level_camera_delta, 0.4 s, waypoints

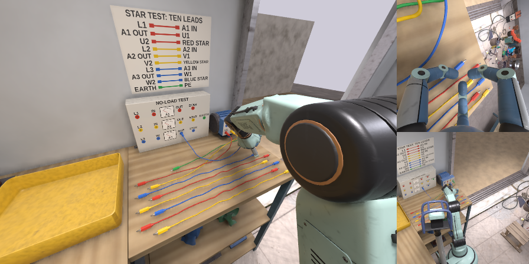R 274 404 525, 52 79 33, 79 -31 -53, 20, tips 0 -18 133, 16 9 132, -15 9 132. Base. Head -24 30. Camera 1307, 0 51 86, 100 0 0

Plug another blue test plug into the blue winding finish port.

R506508503500501500499t500500500i500500500m499501500 B500500500 E500500
